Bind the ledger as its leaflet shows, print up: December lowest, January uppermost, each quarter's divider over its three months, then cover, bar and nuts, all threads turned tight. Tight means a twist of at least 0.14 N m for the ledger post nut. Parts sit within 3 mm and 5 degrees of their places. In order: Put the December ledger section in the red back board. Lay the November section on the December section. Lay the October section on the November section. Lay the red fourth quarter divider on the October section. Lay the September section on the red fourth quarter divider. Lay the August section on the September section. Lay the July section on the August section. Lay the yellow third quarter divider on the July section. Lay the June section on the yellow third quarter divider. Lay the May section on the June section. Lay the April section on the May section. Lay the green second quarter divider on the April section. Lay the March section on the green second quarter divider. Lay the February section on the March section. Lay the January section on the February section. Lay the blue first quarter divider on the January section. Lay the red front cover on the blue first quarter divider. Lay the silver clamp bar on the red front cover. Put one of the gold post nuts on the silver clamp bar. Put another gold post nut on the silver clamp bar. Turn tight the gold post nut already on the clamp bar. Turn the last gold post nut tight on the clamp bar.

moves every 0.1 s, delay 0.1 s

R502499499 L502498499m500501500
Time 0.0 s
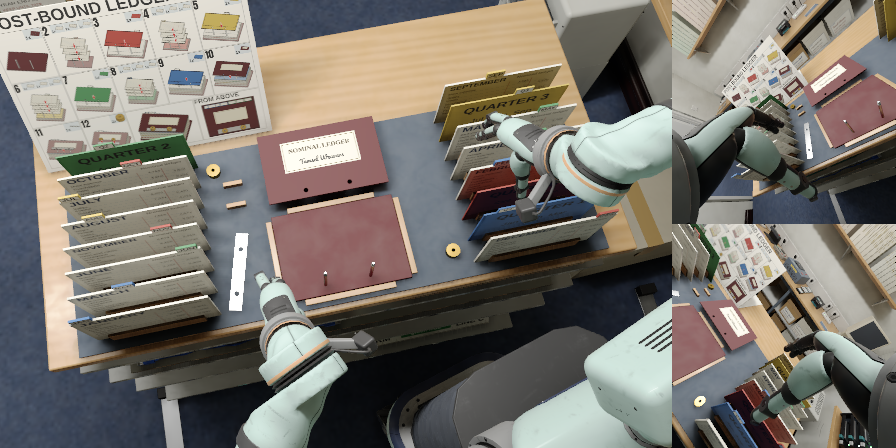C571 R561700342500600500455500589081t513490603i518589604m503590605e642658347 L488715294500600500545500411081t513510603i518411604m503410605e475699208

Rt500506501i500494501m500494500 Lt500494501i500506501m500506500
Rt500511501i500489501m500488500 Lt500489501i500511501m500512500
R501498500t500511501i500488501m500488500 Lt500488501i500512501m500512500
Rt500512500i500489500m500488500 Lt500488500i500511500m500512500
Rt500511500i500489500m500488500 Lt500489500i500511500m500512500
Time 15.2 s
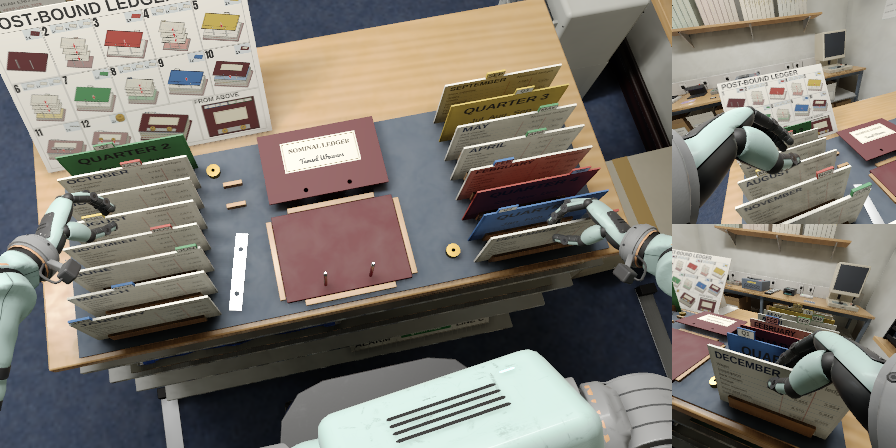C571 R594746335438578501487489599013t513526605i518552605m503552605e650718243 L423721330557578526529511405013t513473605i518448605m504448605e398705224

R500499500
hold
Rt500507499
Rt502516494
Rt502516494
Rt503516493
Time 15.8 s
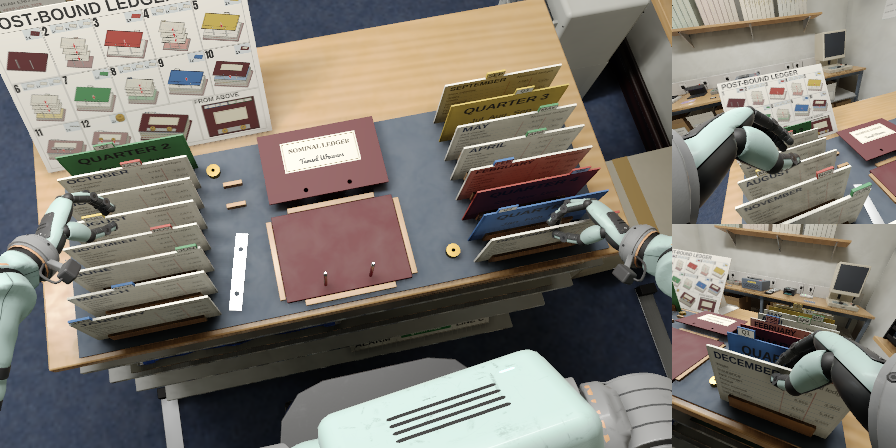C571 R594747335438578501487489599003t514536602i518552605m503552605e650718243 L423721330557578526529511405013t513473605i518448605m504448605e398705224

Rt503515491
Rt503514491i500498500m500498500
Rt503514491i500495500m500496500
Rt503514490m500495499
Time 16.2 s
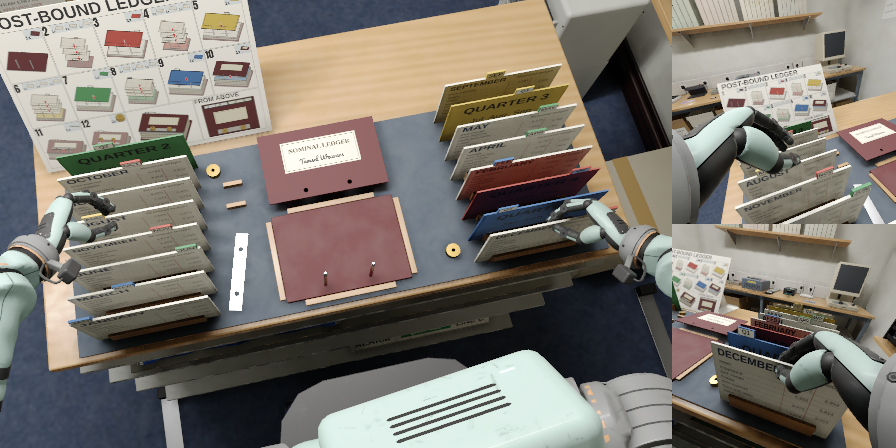C571 R594747334438578501487489599000t515544598i518555606m503555606e650718243 L423721330557578526529511405013t513473605i518448605m504448605e398705224

Ri499492498m500494498
Rm500492497
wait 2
R500496498500500501500
R500493497502500501500
R500488497505500501500
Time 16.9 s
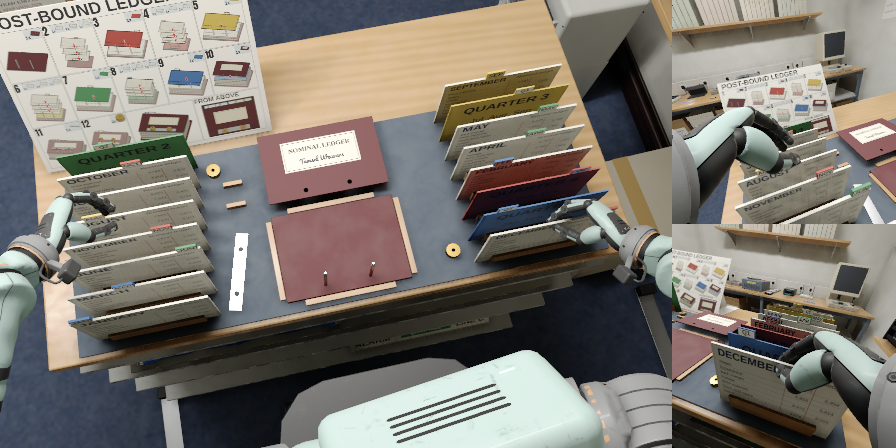C571 R594746334437578501488488599000t515544598i517555606m503554606e650718242 L423721330557578526529511405013t513473605i518448605m504448605e398705224

R499482498506500501500
R493474501
R484468504499500500500
R475471508491500499500e516482537
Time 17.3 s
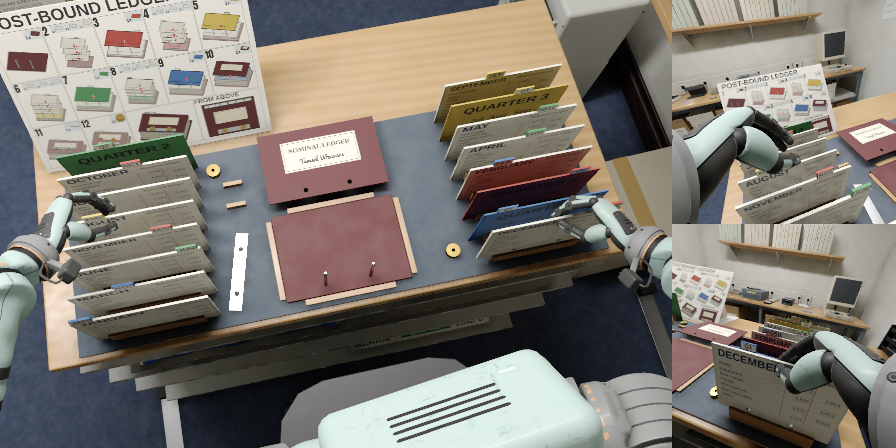C571 R592739334437577507488481597000t516545597i517555606m503554606e651717241 L423721330557578526529511405013t513473605i518448605m504448605e398705224

R467477511484499498500e519473556
R462481511482499497500m500495498e515464567
R459483510482500497500m500496498e507460570
R458484509481501497500t501511492e496464572
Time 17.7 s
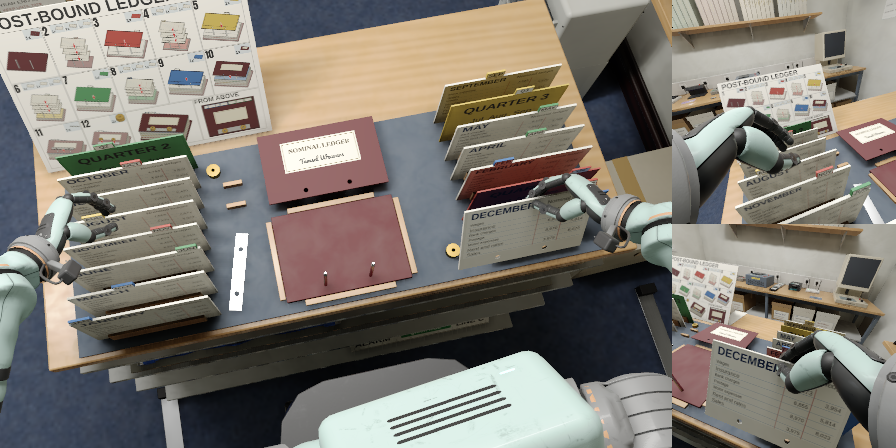C571 R578728337440579490487502599000t516546596i517555606m503553606e657705264 L423721330557578526529511405013t513473605i518448605m504448605e397705224

R457484508481501496500m501496499e484476572
R456484508482500496500m501496499e474489569
R455485507482500497500e465498565
R454488507481500497500
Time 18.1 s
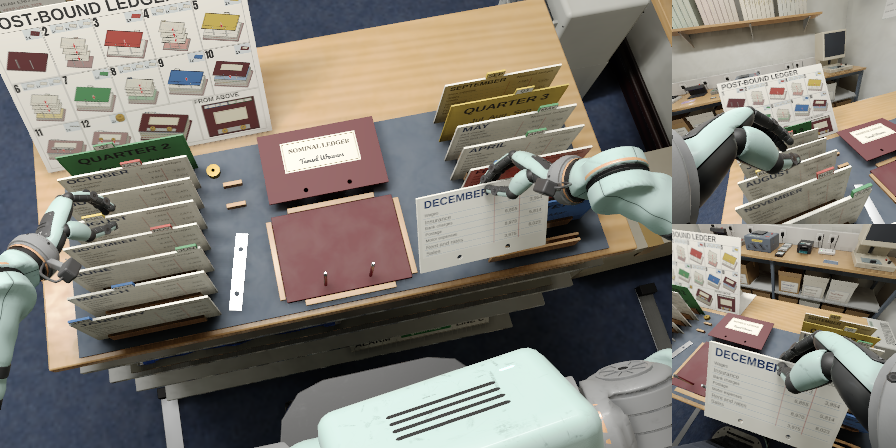C571 R559722340445577469489530595000t516547596i517556606m503554606e650694296 L423721330557578526529511405013t513473605i518448605m504448605e398704224

R454490507481499497500
R454494507482499497500
R454500508482500497500
R455508508482500497500
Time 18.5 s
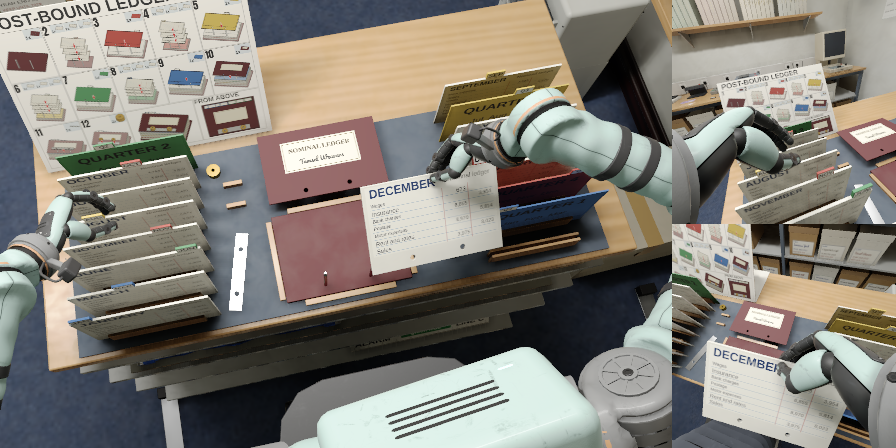C571 R538719343449568447491557581000t516547596i517556606m503554606e631693320 L423721330557578526529511405013t513473605i518448605m504448605e397705224

R457516508483501497500e450510525
R461527509484501497500e452517517
R466536509486500498500e455521511
R472540508488500498500e460522505
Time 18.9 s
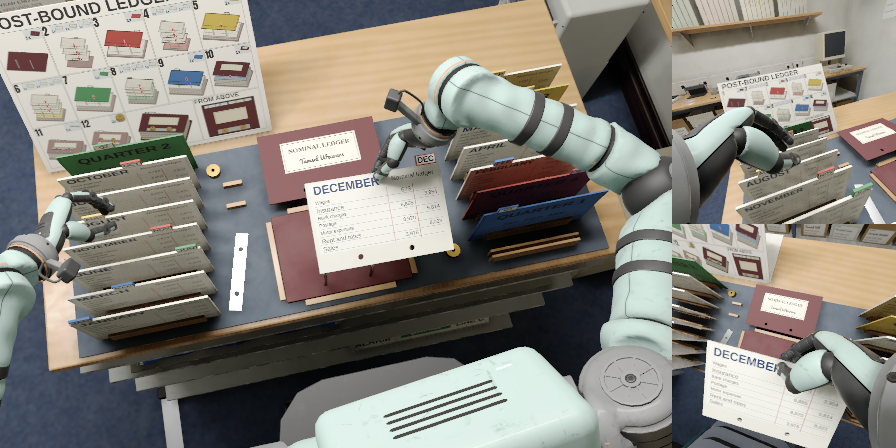C571 R519726346453554430496578562000t516547596i517556606m503554606e608697331 L423721330557578526529511405013t513473605i518448605m504448605e398704224

R476538507490501498500
R482530505493501499500
R488523503495501499500
R495512501
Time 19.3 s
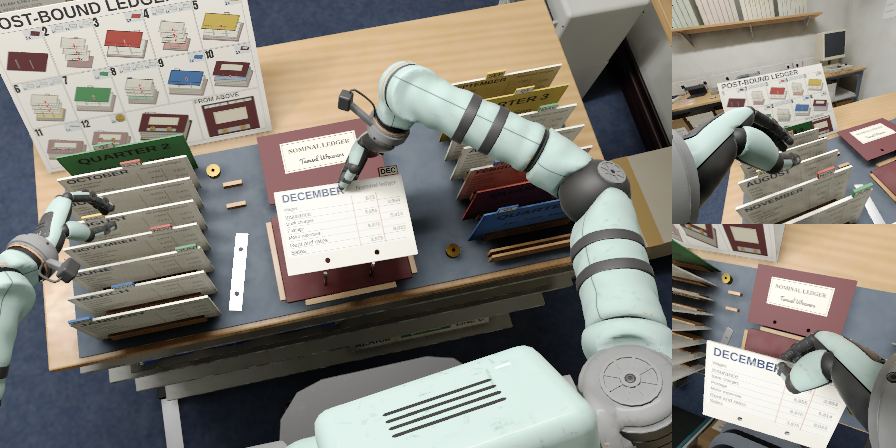C571 R507742349456543421499587548000t516547596i517556606m503554606e591704332 L423721330557578526529511405013t513473605i518448605m504448605e397704224

R500503499
hold
hold
hold
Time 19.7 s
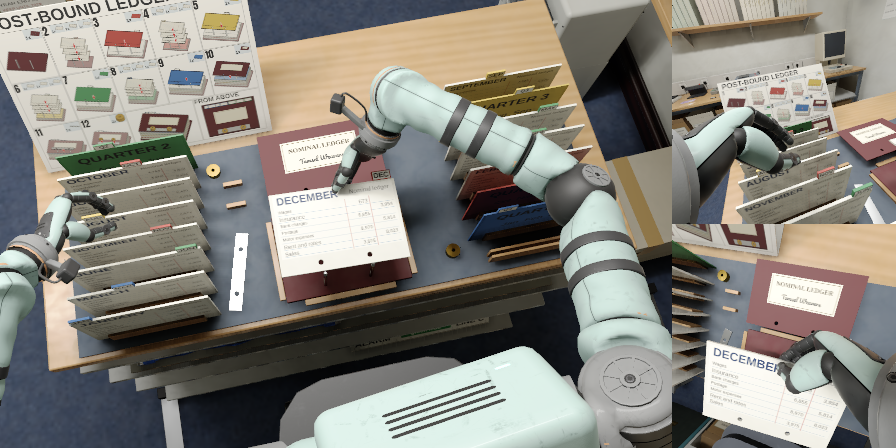C571 R505746350455542421499588547000t516547596i517556606m503554606e589706332 L423721330557578526529511405013t513473605i518448605m504448605e397704224

hold
hold
R502498500
hold
hold
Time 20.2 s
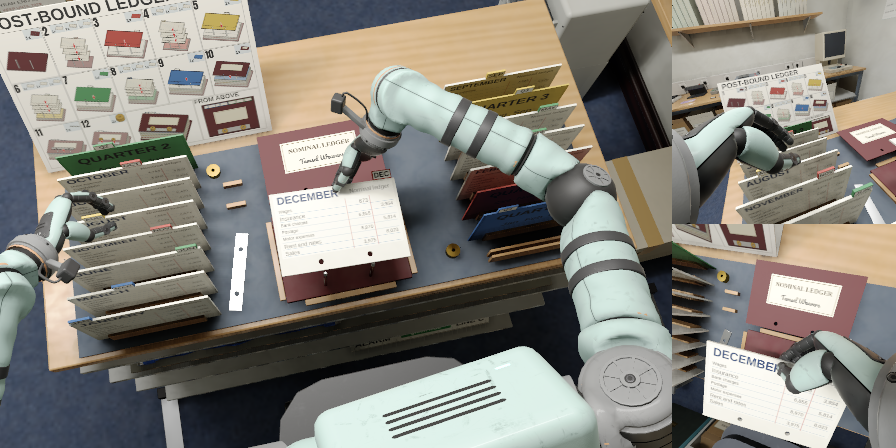C571 R506746350455542421499588547000t516547596i517556606m503554606e589706332 L423721330557578526529511405013t513473605i518448605m504448605e397705224

hold
R502502495500500498500
R502505492501499495500
R502504493501499495500
R502502495500499497500
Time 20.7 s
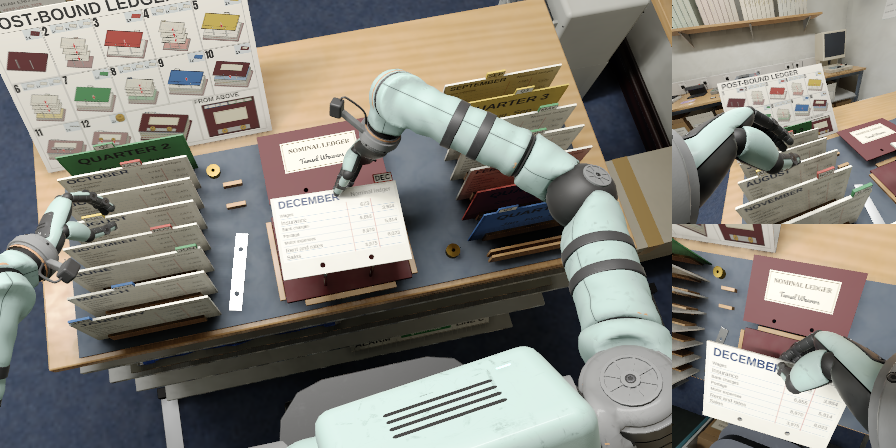C571 R506747348457544421502588548000t516547596i517556606m503554606e589705332 L423721330557578526529511405013t513473605i518448605m504448605e397705224

R502500497500499498500
hold
hold
hold
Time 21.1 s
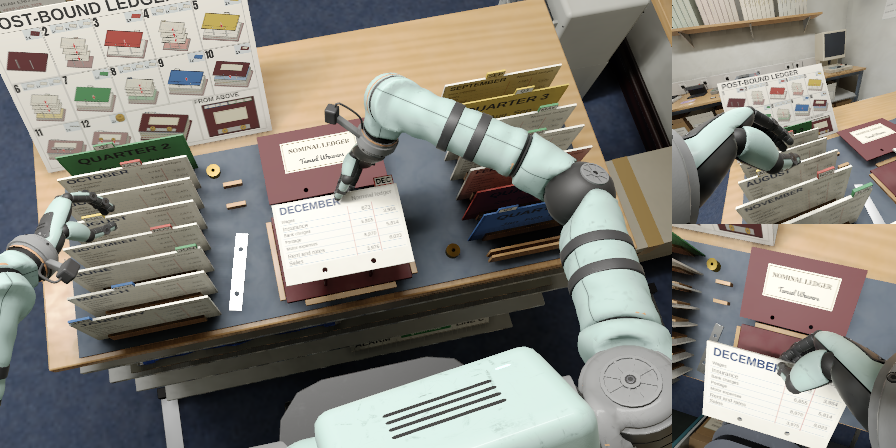C571 R506748347460546421505588548000t516547596i517556606m503554606e588705332 L423721330557578526529511405013t513473605i518448605m504448605e397705224

hold
R501501499
R501503499 L502500499
R502504499 L502507499
R502504499 L501515499
R501504499 L501522499
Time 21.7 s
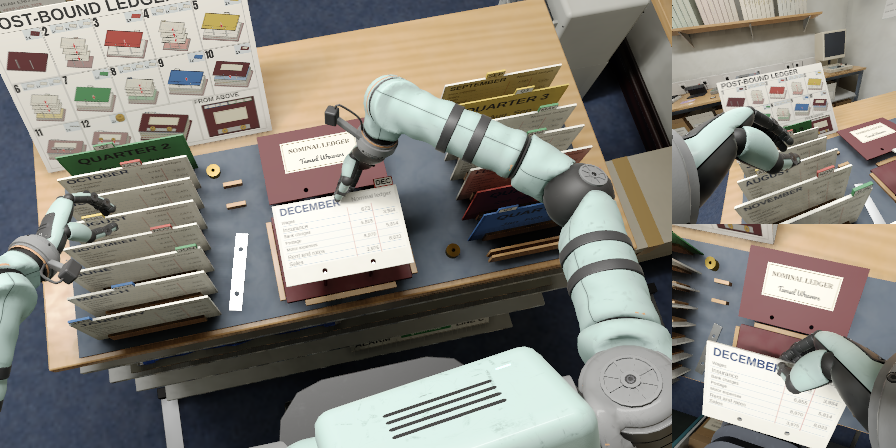C571 R506750347460546421505588548000t516547596i517556606m503554606e588706332 L423723330557578526529511405013t513473605i518448605m504448605e398706224

R501504499 L501525499
R501504499 L502522498
R501505499501500499500 L501518499
R501510499501500498500 L501517499
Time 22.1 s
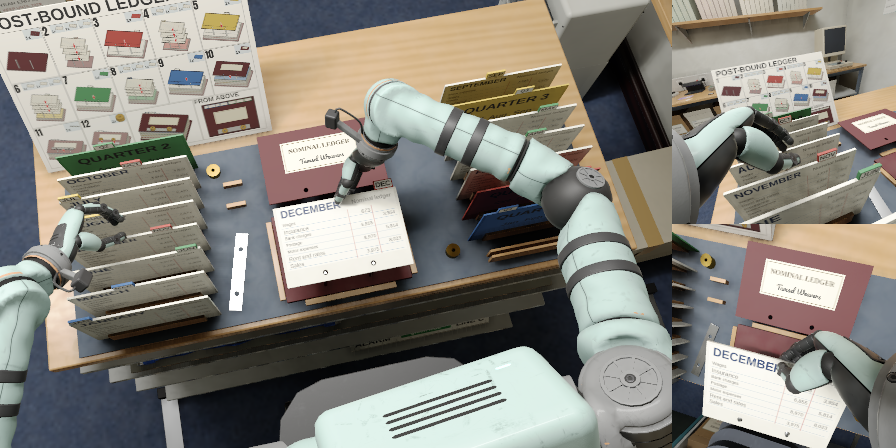C571 R506752347460546421505588548000t516547596i517556606m503555606e587707332 L423734330557578526529511405013t513473605i518448605m504448605e401712223

R501516499501500498500 L502517499
R501518499 L502515498
R501518499502500500500 L502512498
R501517499 L502509497
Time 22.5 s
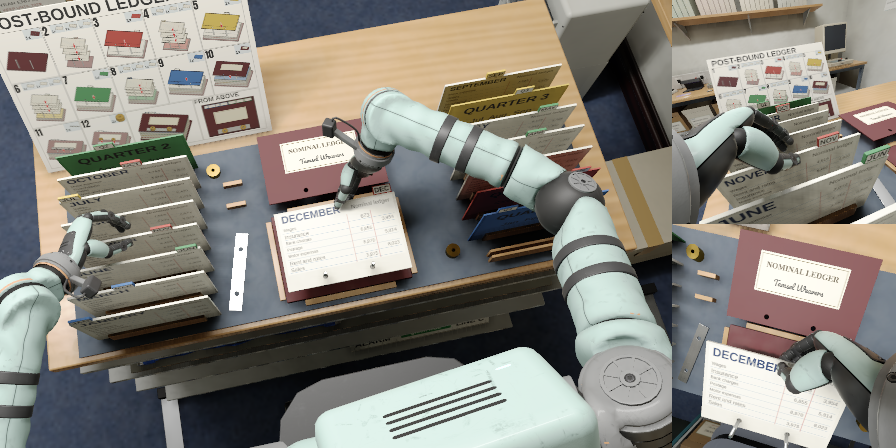C571 R506759347461548421507587549000t516547596i517556606m503555606e586710330 L423742330557578526529511405013t513473605i518448605m504448605e403717222

R502515498503500500500 L501507497
R502512498 L501505497
R501508499502500501500 L502502497
L502500498
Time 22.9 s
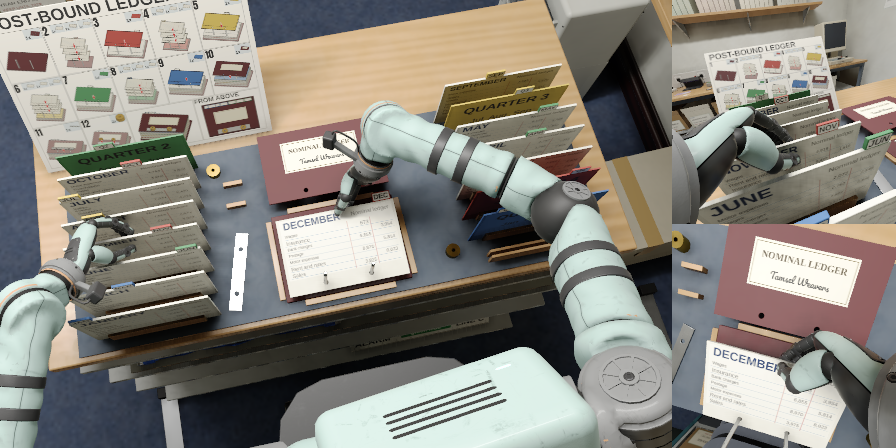C571 R506767347461550423507585552000t516547596i517556606m503555606e585713329 L423746329557578526529511405013t513473605i518448605m504448605e404719221

R501500499
hold
hold
Lt500493499
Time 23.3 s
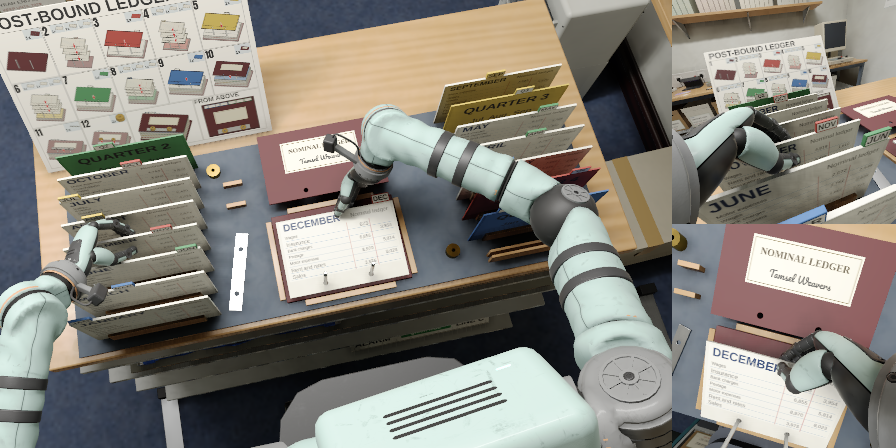C571 R506768347461551423506585553000t516547596i517556606m503555606e585714328 L423747328557578526529511405013t513473605i518448605m504448605e404719221

Lt502484494
Lt502484494
Lt503484493
Lt503485491
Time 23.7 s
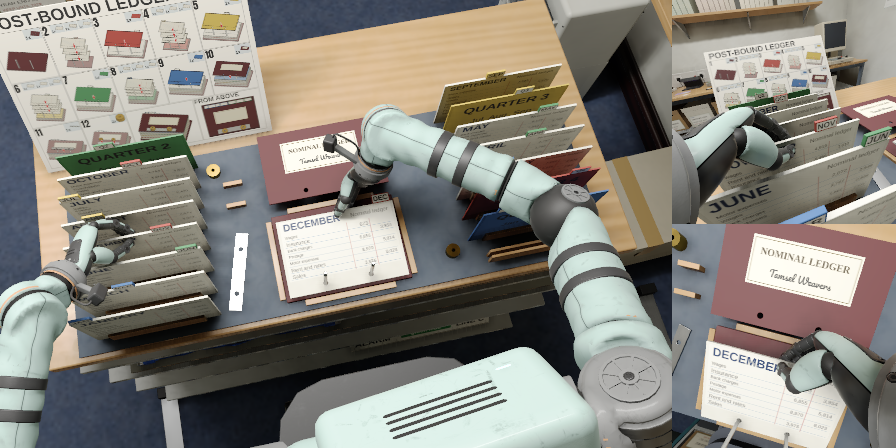C571 R506768347461551423506585553000t516547596i517556606m503555606e585714328 L423747328557578526529511405001t514460600i518447605m504447605e404719221

Lt503486491i500502500m500502500
Lt503486491i500505500m500504500
Lt503486490m500506499
Li499508498m500507498
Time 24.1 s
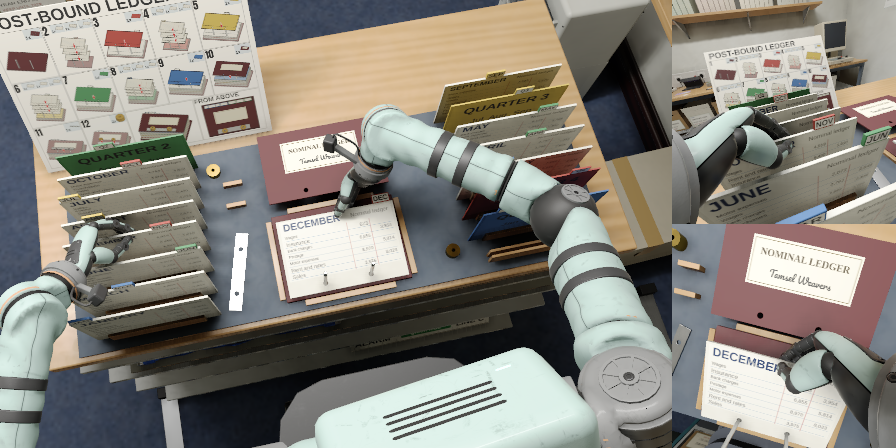C571 R506768347461551423506585553000t516547596i517556606m503555606e585714328 L423747328557578526529511405000t515456598i518445607m503445607e405719221

Lm500508497
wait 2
Rt499489505i500502500m500496498
Rt500488505m500495498
Rt501487505m500494498
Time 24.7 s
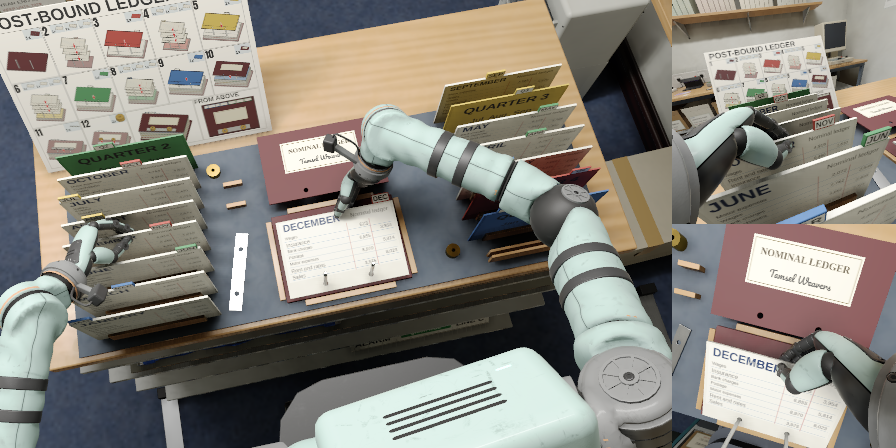C571 R506768347461551423506585553000t516543597i517556606m503554606e585714328 L423747328557578526529511405000t515456598i517445606m503446606e405719221

R501498499t500487504m501495498
Rt499496501m501497498
Rt499502499m501500499
Rt499506498m500504500
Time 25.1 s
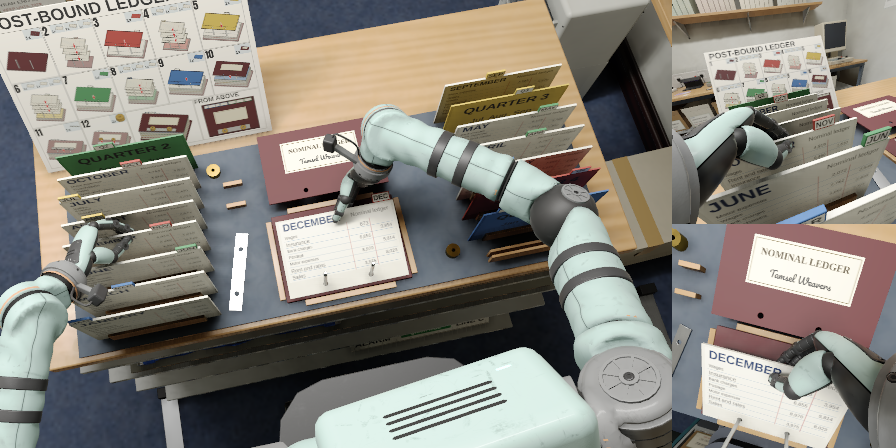C571 R506768347461551423506585553009t516531602i517558606m504549604e585714328 L423747328557578526529511405000t516456598i517445606m503446606e405719221

Rm499507501
Rm498507503
Rm498504502
Rm498499501
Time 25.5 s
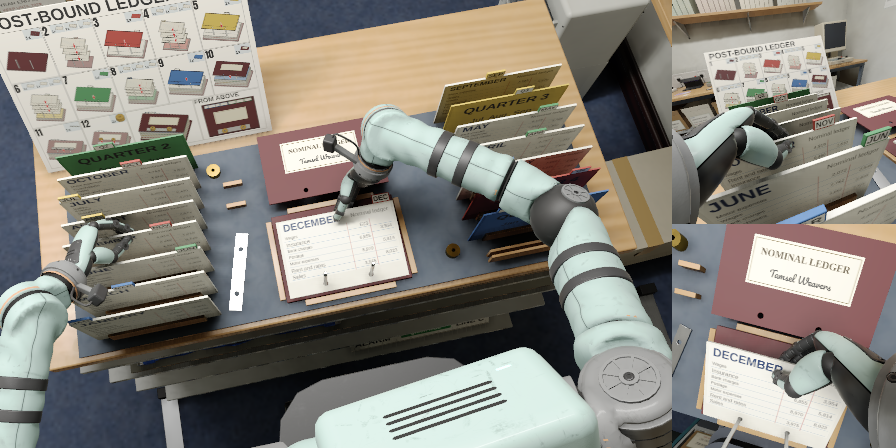C571 R506768347461551423506585553008t515536600i517558606m503557606e585714328 L423747328557578526529511405000t516456598i517445606m503446606e405719221

Ri500501500m500496500
R501499499501500500500t498491504i500494499m502495499
R501500500505500498500i500493498m502497498 L502496498501500500500
R501500501509500495500t499497502i500491498m501496498 L502492496502500501500e503503496
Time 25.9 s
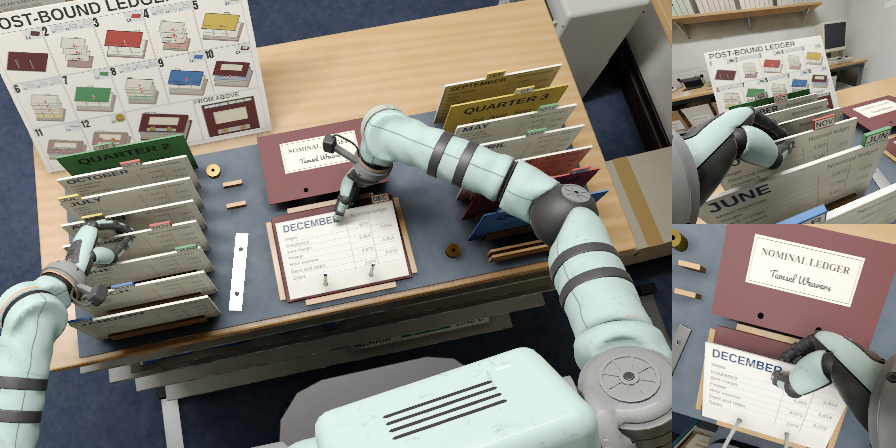C571 R506768347461552424507584554009t514532602i517555606m503554606e585714328 L423747328557578527529511405000t515456598i517445606m503446606e405719221

R502495503512500493500t499496502i500498500m500499500 L502487496505500501500e503503494
R503491505514500493500 L503481498507500501500e501500495
R503493508513500494500i501502500 L510475502505500501500e497496503
R504494509510500495500 L520470509501500500500e493493514
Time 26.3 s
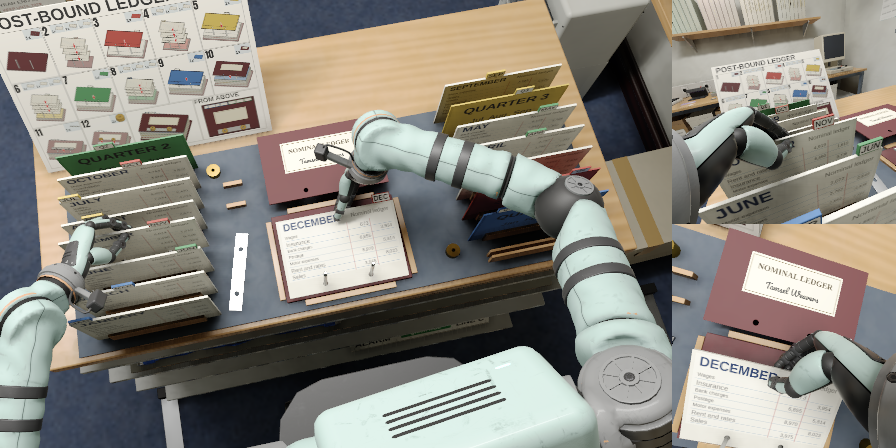C571 R507767350467569436514571569012t513527605i517552606m503552606e586711330 L424740328555577533529519406000t516455597i517445606m503446606e406720219

R509488507509500498500 L532472517493500499500e489487531
R515479506509500501500m500500499 L539474523486500497500m500501499e487481548
R521469514504500504500 L541473524484500497500m501501499
R525462522498500506500e522486502 L540472523484500497500t501489492m501502498
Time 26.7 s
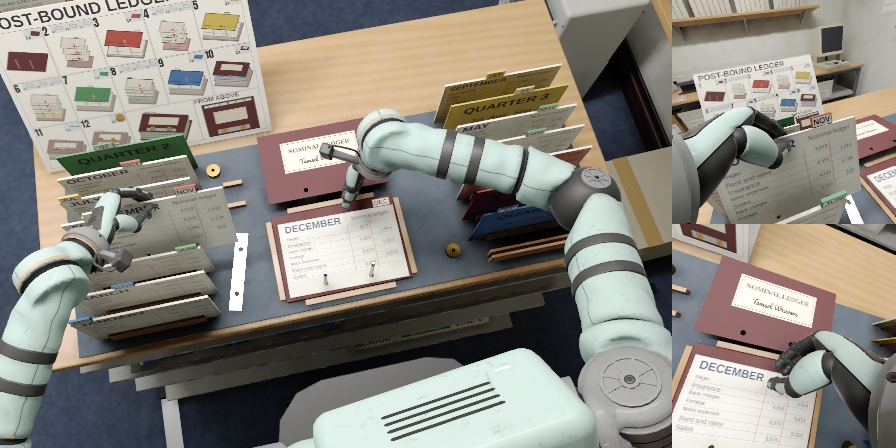C571 R511761354468578446515561578013t513526605i518553605m503552605e591707331 L438729336558578522529505405000t517453596i517444606m503446606e401714232

R526459526494500507500i499500500 L539469523484500497500m501504498
R526461528491499507500 L538468523484500497500m501507497
R526461528490499506500 L538468523484500497500t500490493m500508497
R527462528490499506500 L538469523484500497500
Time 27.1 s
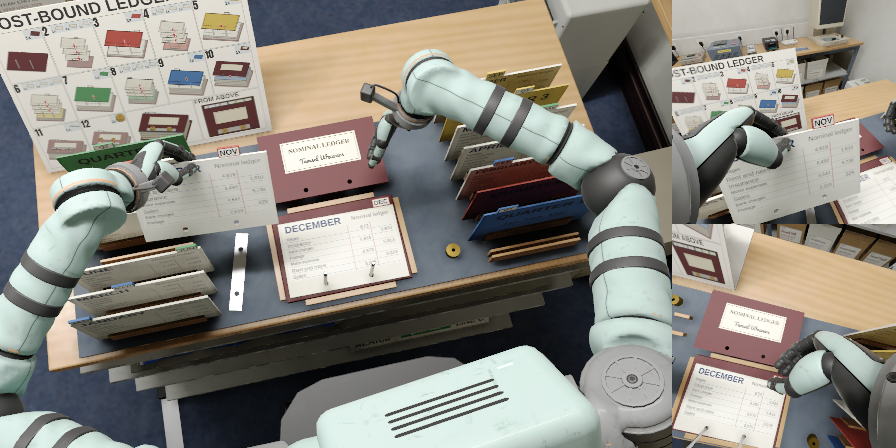C571 R522743367461568438508570571013t513526605i517553605m503552605e599699333 L455717347562579503529480407000t516453596i517444606m504445606e400702258

R532464524493499507500 L539471522484500497500
R538467519498499508500 L540475521483500496500e530477551
R545472510506498508500 L540485516483500496500e532483544
R549478502512499507500 L539496511483500497500e532488536
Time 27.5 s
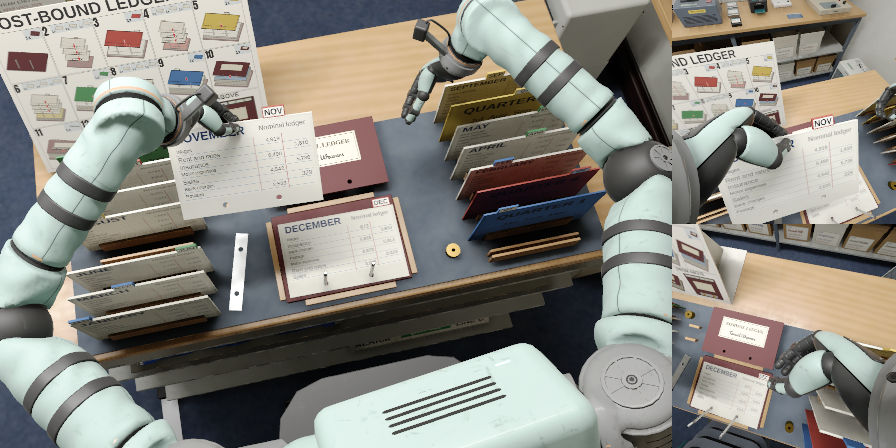C571 R536728377455559433499574567013t513526605i517553605m503552605e604692334 L472706357567572482527454415000t516453596i517444606m504446605e410690283

R547485494515499507500 L536509504483500497500
R543491490517499506500 L533521499483500497500
R538496487517499505500e542511468 L529533494484500497500
R534498485517499504500e538511465 L524541490486500497500
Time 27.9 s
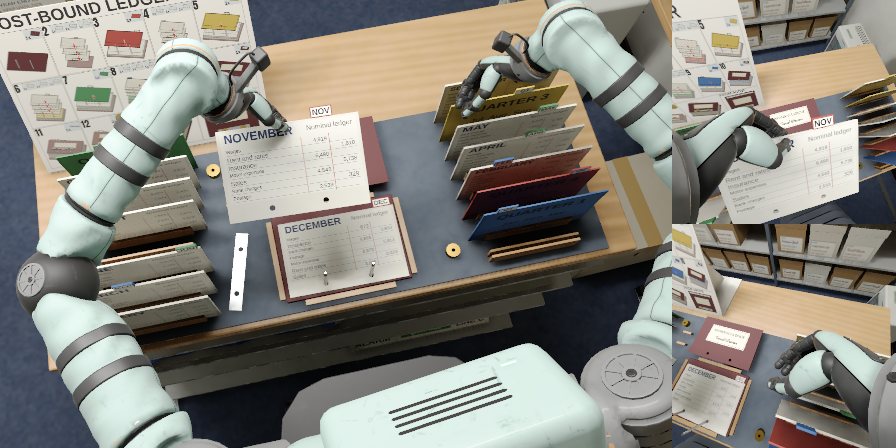C571 R557723376449569449491555583013t513526605i517553605m503552605e626692323 L488713359570561463524432431000t516453596i517444606m504446605e422688296

R532500484518500504500 L521544487487500497500
R532501484518500504500 L519544485487499497500
R532503483518500503500 L517544485488499498500
R531504482518500504500 L516539487490500498500
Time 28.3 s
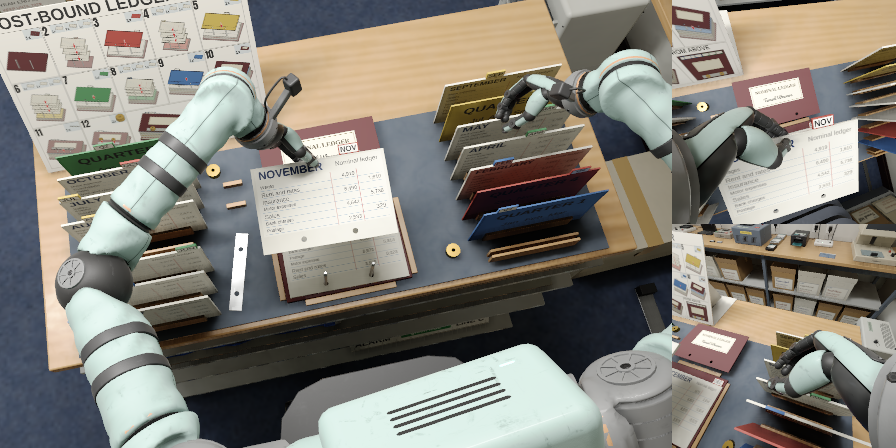C571 R572724371444577470489529595013t513526605i517553605m503552605e643696306 L498733353573549452520417447000t516453596i517444606m504446605e430697298

R531506481517500504500 L513530489492500498500
R530508480517500504500e517513452 L509522492494500499500
R527511479517499504500e511523450 L503511495
R522516477516500503500
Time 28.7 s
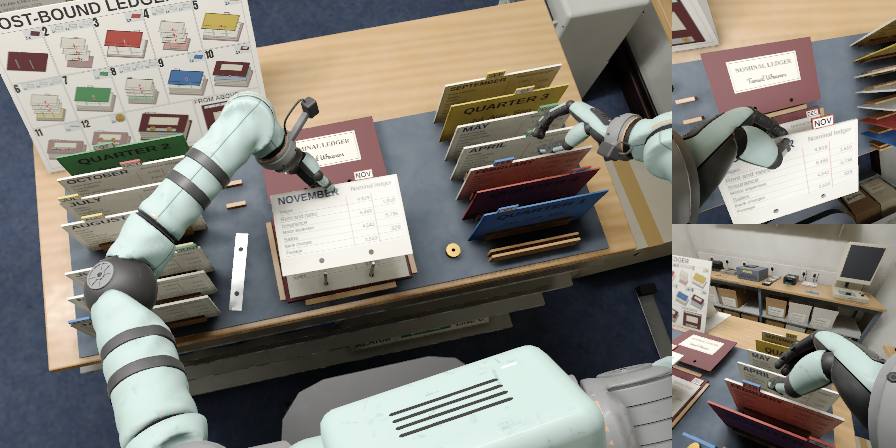C571 R586727363440579491487501599013t513526605i517553605m503552605e655698285 L504745349574541446518411457000t516453596i517444606m504446605e435705299

R510520479510501502500
R499521483 L499498499
R496514491
hold
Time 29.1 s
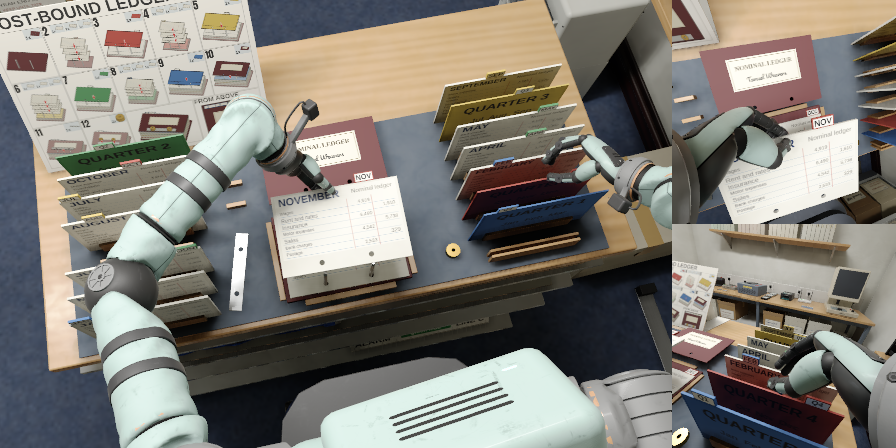C571 R590736356437578501488488599013t513526605i517553605m503552605e656708268 L504745349574541447518412457000t516453596i517444606m504446605e435706298

hold
hold
hold
hold
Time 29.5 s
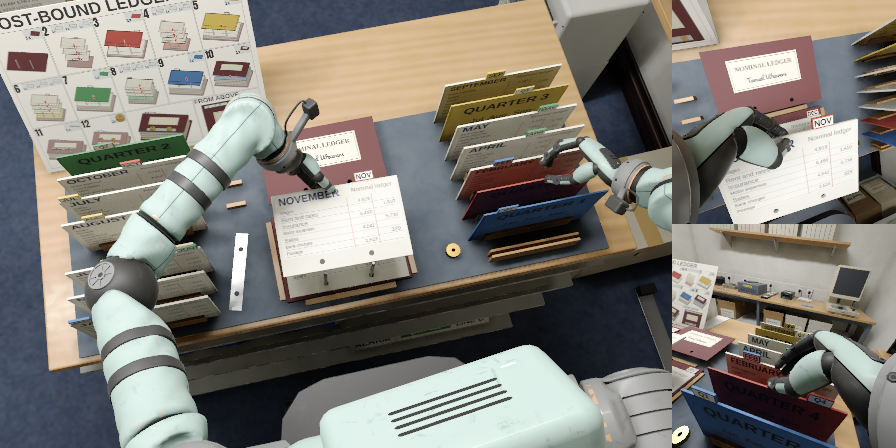C571 R590737356437578501488489599013t513526605i517553605m503552605e655709268 L504746349574541446518412457000t516453596i517444606m504446605e435706299

R498498497 L498499498
R497498497 L497499498
hold
hold
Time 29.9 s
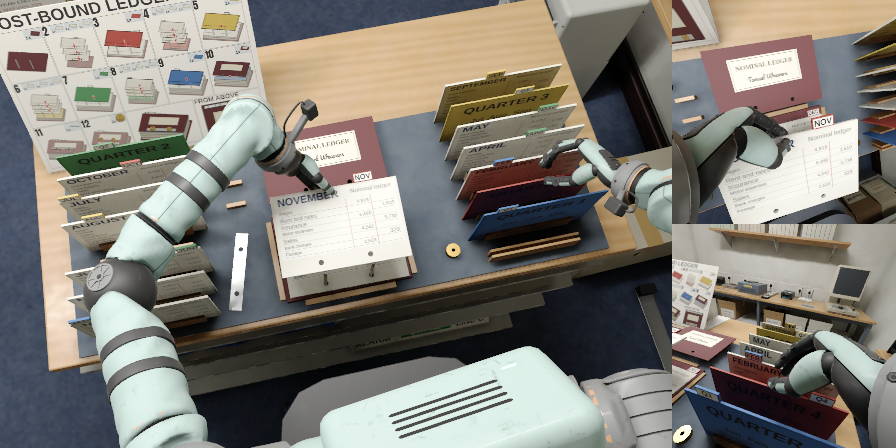C571 R589736355437578501488489599013t513526605i517553605m503552605e655709268 L503746349574541447518412457000t516453596i517444606m504446605e435706298

L499498499
hold
L499499497
L500502494500498500500
L501504492500497499500
L500504492
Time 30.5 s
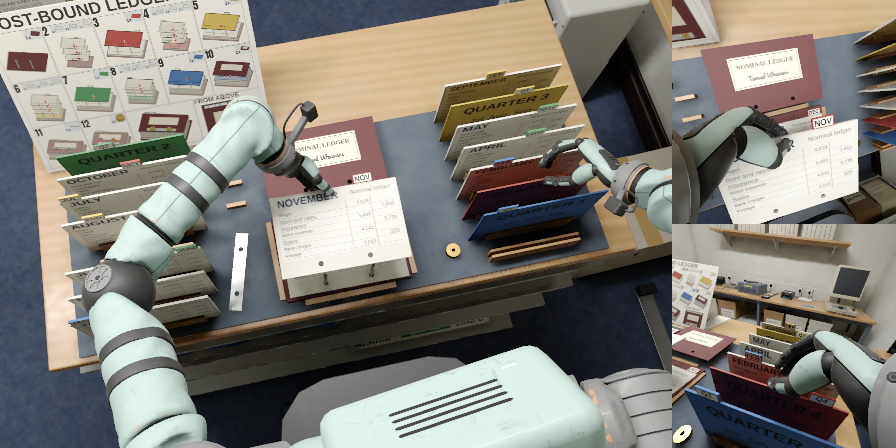C571 R589736355437578501488489599013t513526605i517553605m503552605e655709268 L503746348574542448519412457000t516453596i517444606m504446605e434706298

L500503494500499500500
L500503497
L500503498
L499504499
